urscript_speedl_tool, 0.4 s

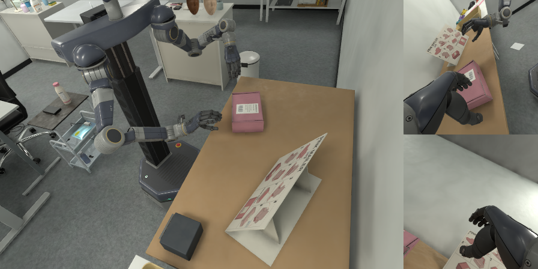R -30 743 775, 96 27 -10, 27 -96 0, 63, tips 14 7 125, 21 85 125, 4 86 126, -12 86 122, -27 88 109. L 61 725 1133, 4 100 -2, -3 2 100, 73, tips 15 -3 125, 21 -91 125, 4 -91 125, -13 -91 122, -28 -93 108. Base. Camera 1694, -10 72 69, 99 13 0

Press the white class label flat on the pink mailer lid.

halt
